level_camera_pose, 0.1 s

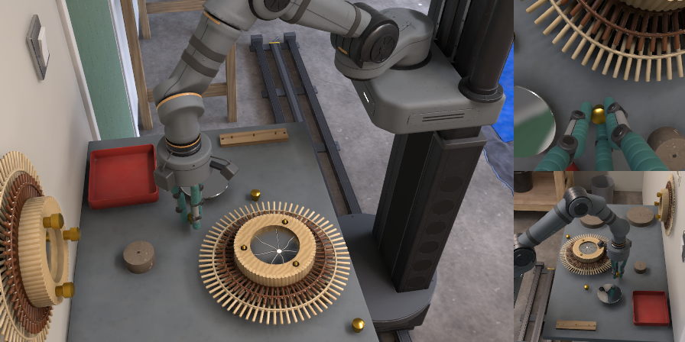R -129 849 745, 0 100 0, 44 0 -90, 20. Camera 886, 0 69 72, 100 0 0
R468712436500600500544500410020

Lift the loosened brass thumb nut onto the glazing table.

R467717436500600500544500410010
